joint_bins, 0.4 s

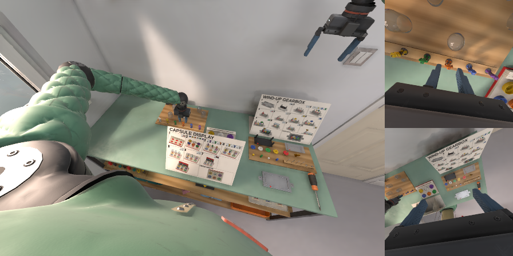R joints 105 44 -93 91 -80 97 -133, 851 -252 594, 0 0 -100, 0 -100 0, 110. L joints 76 53 -110 99 75 -61 60, 717 343 75, 0 0 -100, 15 -99 0, 37. Torso joints 866. Base. Head 22 52. Camera 136 29 837, 56 23 -79, 37 -93 0

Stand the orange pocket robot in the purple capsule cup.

128 128 128 128 128 128 128 255 123 124 125 121 126 135 128 85 128 128 128 128 128 128
